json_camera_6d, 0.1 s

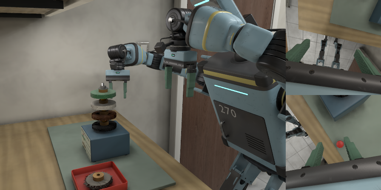R -116 5 1188, 2 100 -6, -99 2 -10, 51. L 112 -20 801, -1 97 25, -44 -23 87, 110. Base. Camera 507, 1 -97 -25
{"right": {"position": [-0.116, 0.005, 1.188], "rotation": [0.100, -0.061, -0.993, -0.995, 0.016, -0.102], "gripper": 0.051}, "left": {"position": [0.112, -0.020, 0.801], "rotation": [-0.899, 0.105, -0.426, -0.439, -0.228, 0.869], "gripper": 0.110}, "base": [0.000, 0.000, 0.000]}

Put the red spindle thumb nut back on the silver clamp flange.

{"right": {"position": [-0.122, 0.034, 1.211], "rotation": [0.229, 0.023, -0.973, -0.973, 0.046, -0.228], "gripper": 0.051}, "left": {"position": [0.112, -0.020, 0.801], "rotation": [-0.899, 0.105, -0.426, -0.439, -0.228, 0.869], "gripper": 0.110}, "base": [0.000, 0.000, 0.000]}
